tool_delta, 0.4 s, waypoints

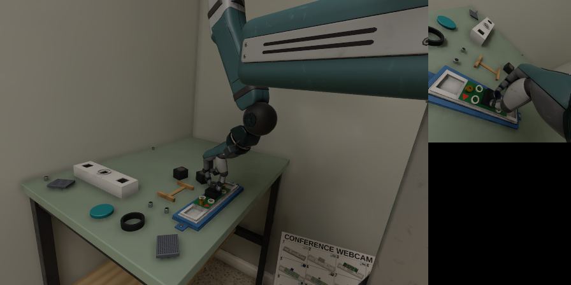R 20 275 562, 1 100 3, -70 -1 72, 9, tips 13 28 124, 16 61 125, 7 44 70. Base. Camera 1133, 2 26 96, 100 -8 0

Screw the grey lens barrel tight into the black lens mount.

R497498500482557577491t502506499i500497499m500500496 B500500501
